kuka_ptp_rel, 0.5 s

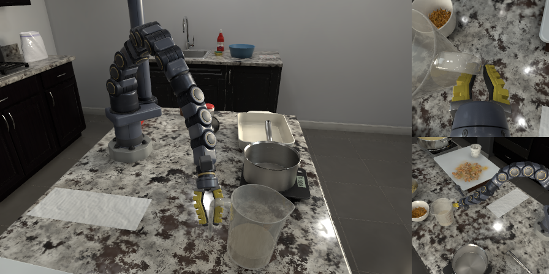R joints -17 19 14 22 60 -10 139, 586 -49 130, 64 -35 -68, -60 -79 -15, 7. Camera 948 -329 565, -71 53 -46, 59 81 0

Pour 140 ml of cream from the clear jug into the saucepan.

PTP_REL {A1 2.24, A2 -4.44, A3 -1.39, A4 2.73, A5 4.46, A6 -0.31, A7 -6.17}
GRIP(1.2)
